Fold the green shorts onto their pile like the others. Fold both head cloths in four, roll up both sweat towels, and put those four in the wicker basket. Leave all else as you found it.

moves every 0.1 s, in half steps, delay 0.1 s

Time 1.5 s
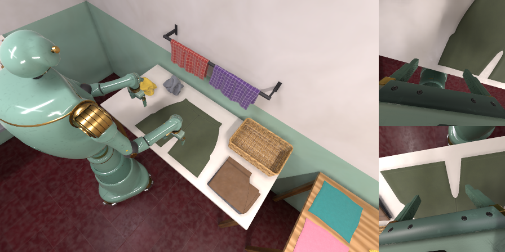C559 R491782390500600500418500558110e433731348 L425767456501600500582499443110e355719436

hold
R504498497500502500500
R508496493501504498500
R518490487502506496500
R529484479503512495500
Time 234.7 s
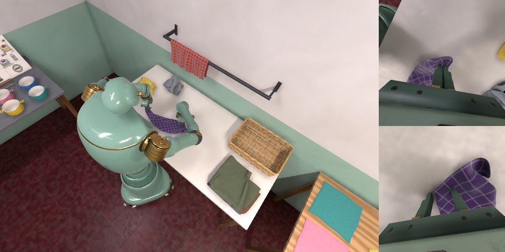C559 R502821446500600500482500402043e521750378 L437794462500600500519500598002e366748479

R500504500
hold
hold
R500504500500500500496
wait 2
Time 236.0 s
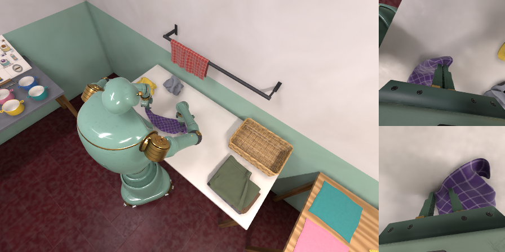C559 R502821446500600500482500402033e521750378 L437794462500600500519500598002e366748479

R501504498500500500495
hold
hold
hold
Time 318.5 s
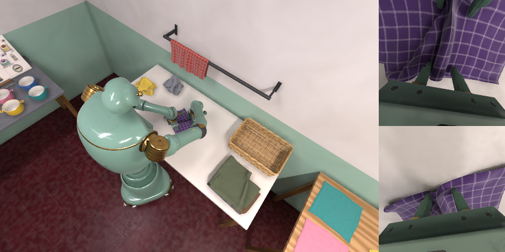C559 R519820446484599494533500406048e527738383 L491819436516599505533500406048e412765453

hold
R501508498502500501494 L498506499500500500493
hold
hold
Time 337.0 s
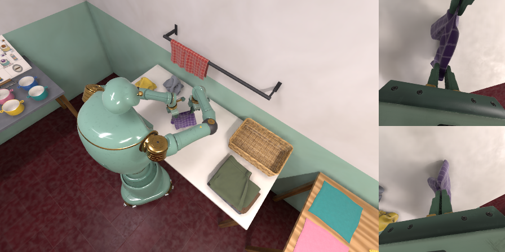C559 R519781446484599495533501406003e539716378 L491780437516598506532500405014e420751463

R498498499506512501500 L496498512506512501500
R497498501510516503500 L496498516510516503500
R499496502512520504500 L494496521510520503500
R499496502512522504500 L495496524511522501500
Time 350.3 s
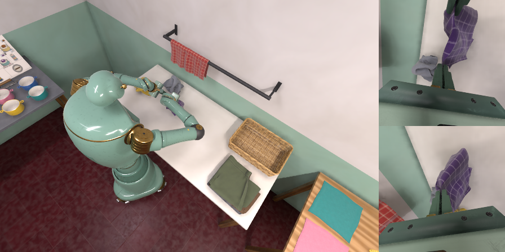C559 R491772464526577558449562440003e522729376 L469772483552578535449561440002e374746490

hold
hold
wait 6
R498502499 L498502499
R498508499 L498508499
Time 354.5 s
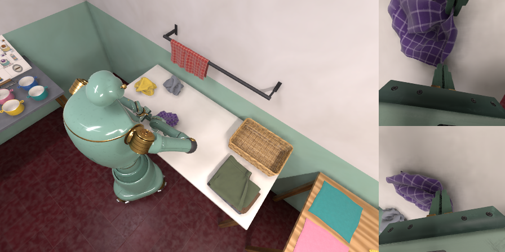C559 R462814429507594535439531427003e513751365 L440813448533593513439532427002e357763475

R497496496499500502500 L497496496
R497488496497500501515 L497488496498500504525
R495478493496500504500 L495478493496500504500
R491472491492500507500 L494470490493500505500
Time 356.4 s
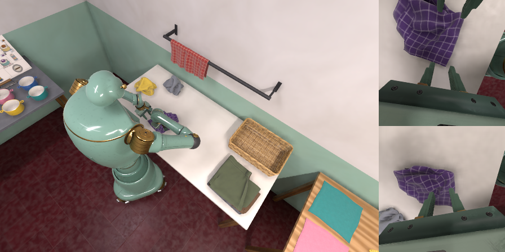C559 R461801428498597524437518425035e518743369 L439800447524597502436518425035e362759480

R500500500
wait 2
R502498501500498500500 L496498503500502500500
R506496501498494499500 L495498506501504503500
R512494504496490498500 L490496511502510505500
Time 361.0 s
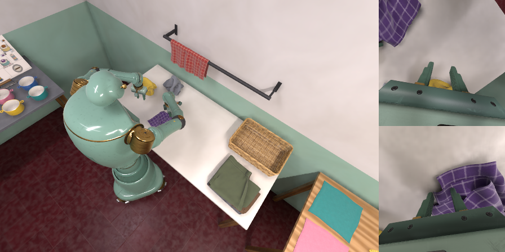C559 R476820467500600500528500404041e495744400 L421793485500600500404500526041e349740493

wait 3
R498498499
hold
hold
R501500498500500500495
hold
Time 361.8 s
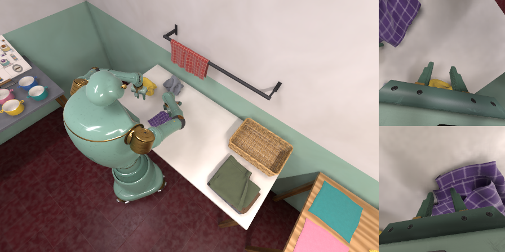C559 R476820467500600500528500404037e495744400 L421793485500600500404500526041e349740493

R500498500
hold
hold
R498500499500500500493
hold
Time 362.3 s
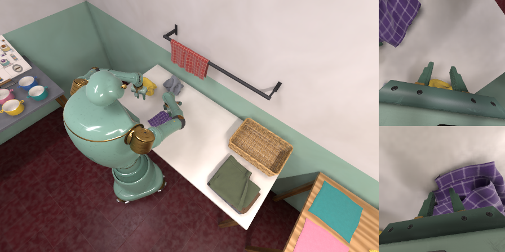C559 R476820467500600500528500404029e495744400 L421793485500600500404500526041e349740493

hold
hold
R500498500500500500494
hold
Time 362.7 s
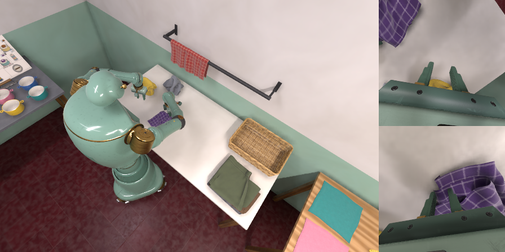C559 R476820467500600500528500404023e495744400 L421793485500600500404500526041e349740493

hold
hold
R499500502500500500494
hold
hold
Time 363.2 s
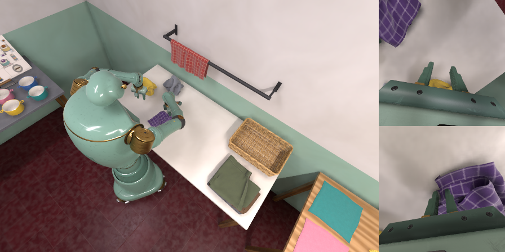C559 R476820467500600500527500404017e495743401 L421793485500600500404500526041e349740493

R498498499501500498494
hold
R500500500500500500500
hold
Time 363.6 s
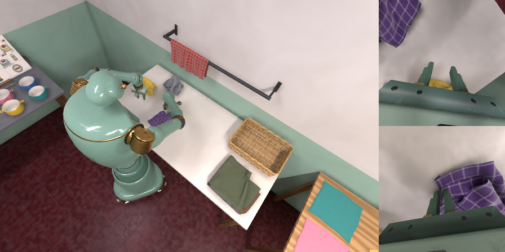C559 R476820467501600500527500404011e495743401 L421793485500600500404500526041e349740493

hold
R498498499500500500497
R500498500500500500504
R500500500500500500490
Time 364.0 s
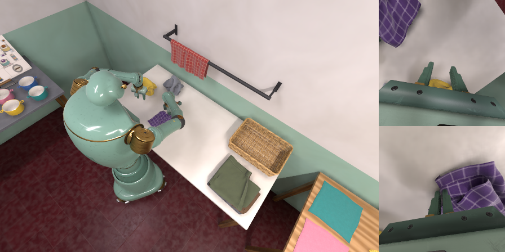C559 R476820467500600500527500404005e495743401 L421793485500600500404500526041e349740493

R500500500500500500503
hold
R500498500500500500495
hold
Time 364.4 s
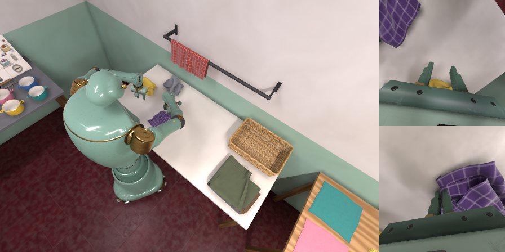C559 R476820467500600500528500404006e495743401 L421793485500600500404500526041e349740493

hold
R498500499
hold
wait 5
R500496500
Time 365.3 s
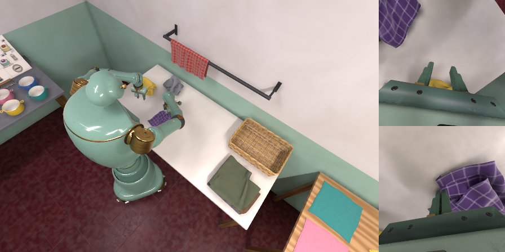C559 R476820467500600500528500404002e495743401 L421793485500600500404500526041e349740493

R500492500
R501484498 L501498498500502500500
R499478497 L501500498500504500500
R499474497 L504500497500506500500
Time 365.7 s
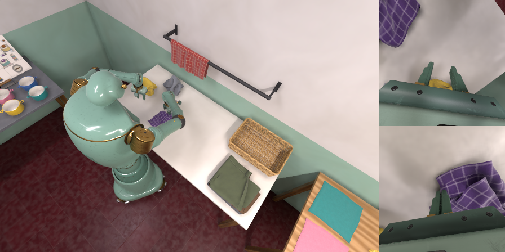C559 R476817467500600500528500404002e496742401 L422793485500600500404500528041e349740493

R500470496 L504498496500506500500
R503468495 L504498496500506500500
R501468494 L505500494500506500500
R500470491500502500500 L507500495500508500500
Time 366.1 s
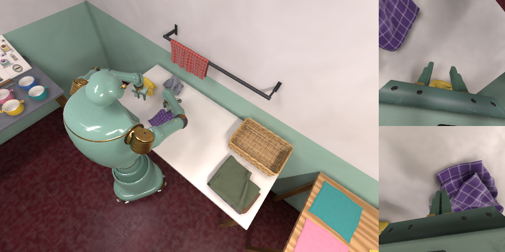C559 R476810466500600500527500404002e500739400 L423793484500600500405500532041e351740493

R502472492500504500500 L507498495500510500500
R504476488499508502500 L510500494500510500500
R506476483499514502500 L512502495500512500500
R510474476500516500500 L513502496500516500500
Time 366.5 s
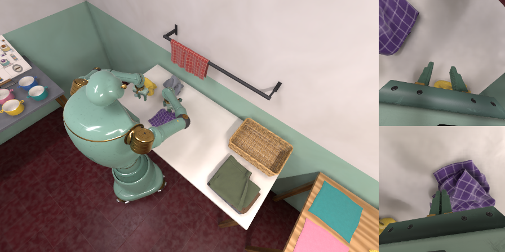C559 R477805464500600500521500402002e504737398 L425793483500600500408500540041e353741493

R513474471500516500500 L514500494500516500500
R514478467500516500500 L517502493500514500500
R518478464497514501500 L521504495500514500500
R519480463497514501500 L522504496501514498500
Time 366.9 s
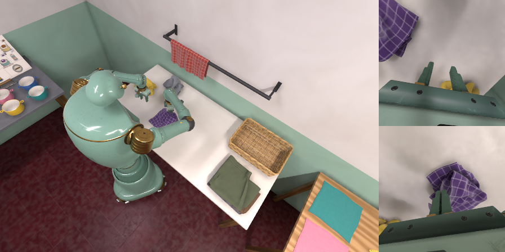C559 R480799457500600500509500400002e511734392 L429794482499600500414499550041e357742493

R521482463500516500500 L522504496501514498500
R522484462500516500500 L521504495500514500500
R522486462499516502500 L522502496500516500500
R520492465499516502500 L522502496500514500500
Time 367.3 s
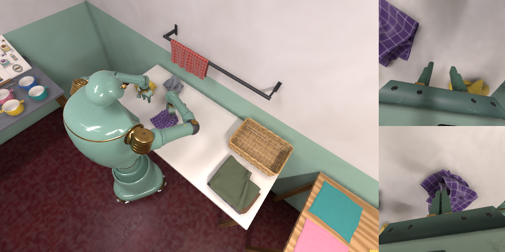C559 R485796448500600501497501400002e517731384 L434795481500600500420500560041e362744492

R521494468500514500500 L523504494500514500500e522514491
R522496471501514498500 L523504494501514498500
R521498472501514498500 L522504493501512498500
R519500471501514498500 L522504493500510500500
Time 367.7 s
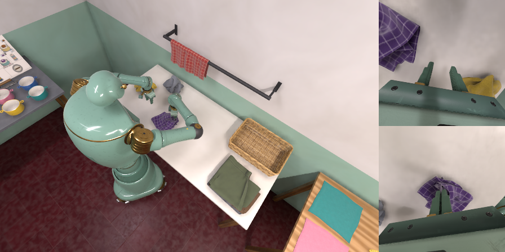C559 R490795442501600501486502401002e521730377 L439796480500600500427500568041e367746491

R519500471503514499500 L522504493500510500500
R521500472503514499500 L524504492500512500500
R523502471502514501500 L524504492500512500500
R523502471502514501500 L524504492500512500500
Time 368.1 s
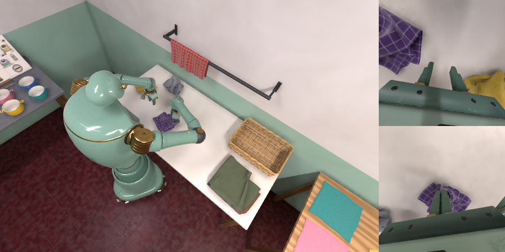C559 R494795436502600503477503403002e524730371 L444797478500600500432500573041e371747490

R521502472503516499500 L524504492501510498500
R521502472501514498500 L527504491501510498500
R522502473501514498500 L527506491500512500500
R524502474503514499500 L526506493500512500500
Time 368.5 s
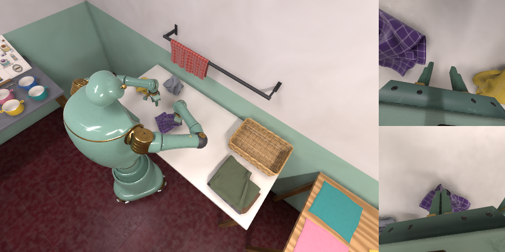C559 R500796430503600504464505407002e526729362 L450798477500600500440500580041e378748487

R524502474503514499500 L527504491500512500500
R522504473503514499500 L528504489501510498500
R522506475503514499500 L525506490501510498500
R520504479503512499500 L520504492498510499500
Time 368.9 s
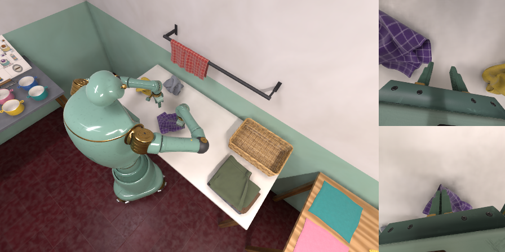C559 R505797424504600506454507411002e528729354 L456800475500600500447500585041e384749485

R517504484501508498500 L516502495500508500500
R510502489501506498500 L513502496
R506502492 L508502497501502498500
R503500495500502500500
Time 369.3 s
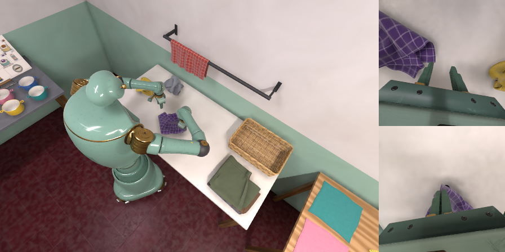C559 R508798421505600507450509414002e528728350 L459800474500600500450500587041e387749483

hold
hold
hold
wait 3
L506500496
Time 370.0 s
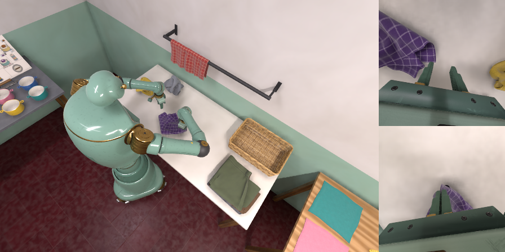C559 R508798421505600507450508414002e528728350 L459800474500600500450500587041e387749483

L513502493501502498500
R500500500 L523506489502504496500
L534510486502504496500
L541514485503504495500
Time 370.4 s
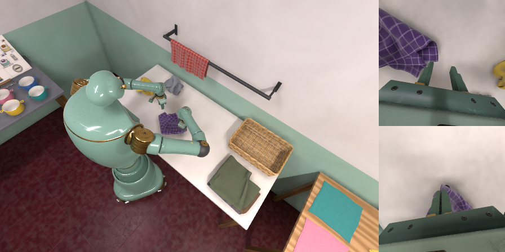C559 R508798421505600507450508414002e528728350 L463801472502600501452500588041e391750481

L545514482504504493500
L544514480504504493500
L546514481504504493500
L545514482504504493500
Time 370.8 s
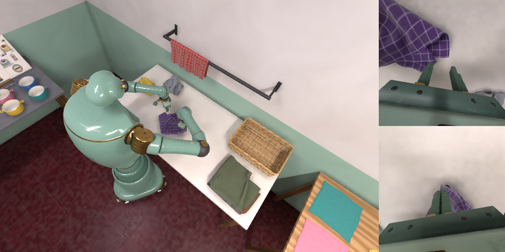C559 R508798421505600507450508414002e528728350 L473805468506600503454500589041e399751475

L545514482504504493500
L542512483504504493500
L537510485504504493500
L528508489
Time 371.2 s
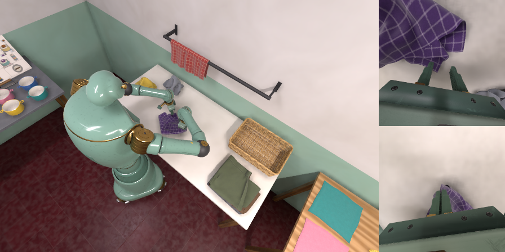C559 R508798421505600507450508414002e528728350 L483808464510599505457500590041e405751469

L517504493502502496500
hold
L501500498
hold
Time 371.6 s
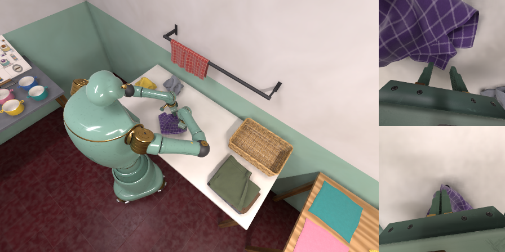C559 R508798421505600507450508414002e528728350 L486809463513599506458500591041e407750468

hold
L500502500
L503508499
L505514498
L507520499
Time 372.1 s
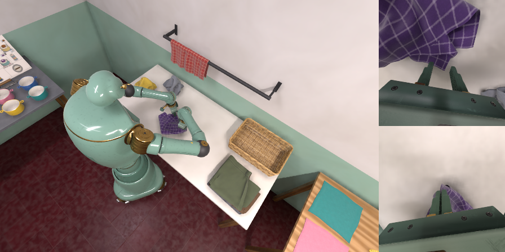C559 R508798421505600507450508414002e528728350 L487810463513599506458500591041e408751467

L505522498
L503522499
L500522500
L500522500
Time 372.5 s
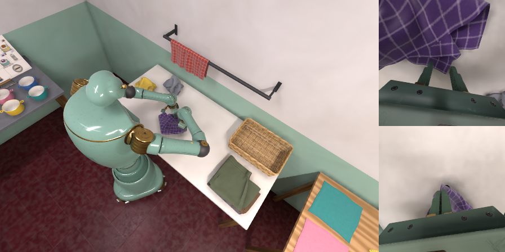C559 R508798421505600507450508414002e528728350 L488815463512599506458500591041e409751464

L500518500
L500510500
L500504500
hold
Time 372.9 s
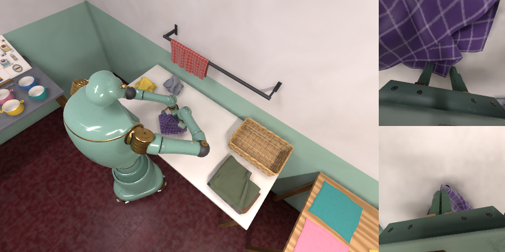C559 R508798421505600507450508414002e528728350 L488819463513599506458500591041e409752463

L498500499
hold
hold
L500500500500500500495
hold
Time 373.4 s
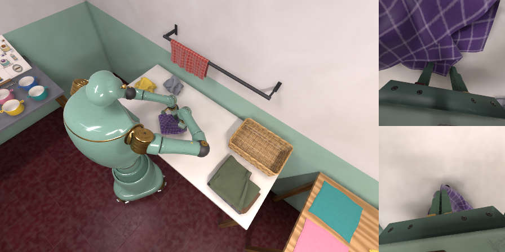C559 R508798421505600507450508414002e528728350 L488819463513599506458500591040e409752463

hold
hold
L498500499500500500494
hold
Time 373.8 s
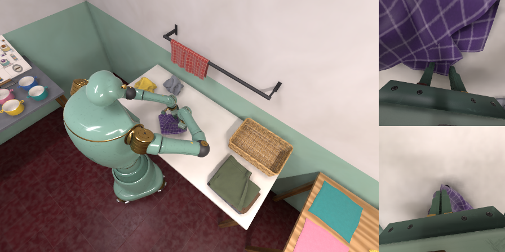C559 R508798421505600507450508414002e528728350 L488819463513599506458500591030e409752463

hold
L500500500500500500493
hold
hold
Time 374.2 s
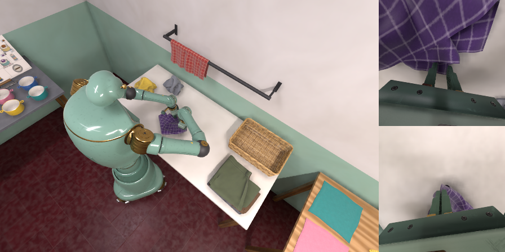C559 R508798421505600507450508414002e528728350 L488819463512599506458500591023e409752463

L500500500500500500494
hold
hold
L500500500500500500494
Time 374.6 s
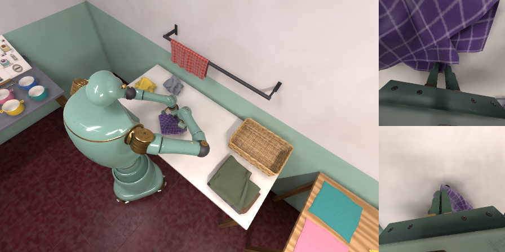C559 R508798421505600507450508414002e528728350 L488819463512599506458500591017e409752463

hold
hold
L498500499501500498496
hold
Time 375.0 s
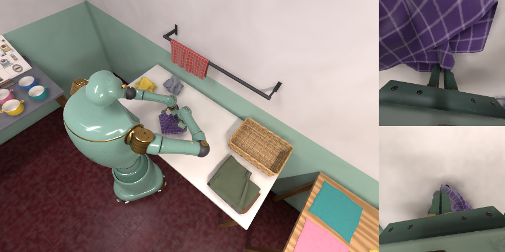C559 R508798421505600507450508414002e528728350 L488819463513599506458500591005e409752463

hold
hold
L500500500500500500495
hold
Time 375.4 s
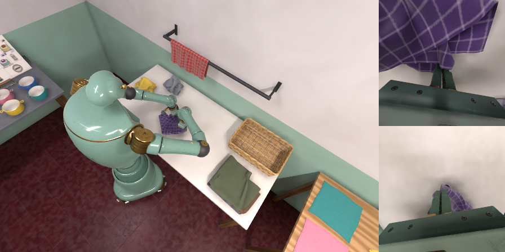C559 R508798421505600507450508414002e528728350 L488819463513599506458500591002e409752464

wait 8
R500496500 L498496499499498502500
R500494500 L498492499499496502500
R500490500 L497484501499494502500
R500486500 L496476500497490501500
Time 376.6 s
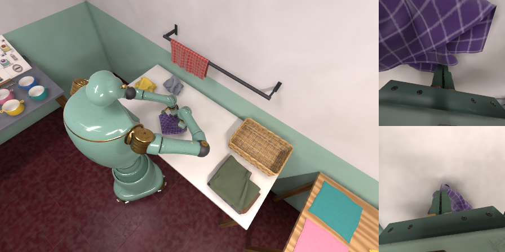C559 R508797421505600507450508414002e528728350 L488818463512599506456500590002e409752464

R499482502 L493468501496488503500
R499478502 L493464501498486504500
R501474503 L490460502498484504500
R501472503 L487458503496482504500
